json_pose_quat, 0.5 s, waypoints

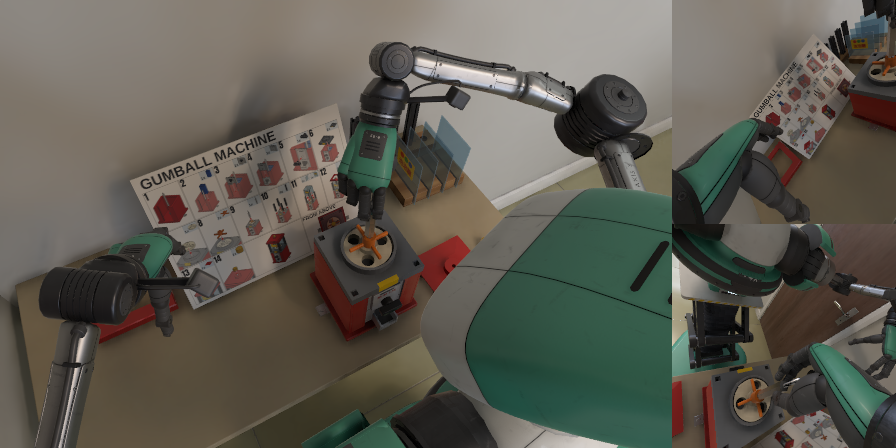R 411 -28 312, -1 -1 -100, -68 73 0, 13, tips 15 32 125, 23 60 125, 6 60 125, -10 40 66, -21 39 59. L 431 300 316, 0 0 -100, -91 42 0, 96, tips 15 16 121, 21 -108 123, 4 -110 123, -13 -111 119, -28 -108 100. Base. Camera 58 255 925, 48 -29 -83, -50 -86 1
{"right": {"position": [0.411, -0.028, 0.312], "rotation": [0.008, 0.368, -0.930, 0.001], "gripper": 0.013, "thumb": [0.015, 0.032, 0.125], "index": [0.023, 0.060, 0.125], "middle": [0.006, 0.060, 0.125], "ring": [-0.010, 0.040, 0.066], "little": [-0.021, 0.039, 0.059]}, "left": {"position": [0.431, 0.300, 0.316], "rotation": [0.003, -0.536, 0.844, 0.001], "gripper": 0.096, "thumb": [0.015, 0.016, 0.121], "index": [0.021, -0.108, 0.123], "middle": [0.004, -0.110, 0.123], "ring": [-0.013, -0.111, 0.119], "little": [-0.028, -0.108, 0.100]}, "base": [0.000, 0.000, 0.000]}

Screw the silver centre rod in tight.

{"right": {"position": [0.411, -0.027, 0.311], "rotation": [0.005, -0.128, -0.992, -0.003], "gripper": 0.000, "thumb": [0.017, 0.055, 0.116], "index": [0.022, 0.051, 0.121], "middle": [0.006, 0.051, 0.120], "ring": [-0.010, 0.040, 0.060], "little": [-0.020, 0.040, 0.056]}, "left": {"thumb": [0.016, 0.016, 0.121], "index": [0.022, -0.112, 0.121], "little": [-0.028, -0.109, 0.099]}}
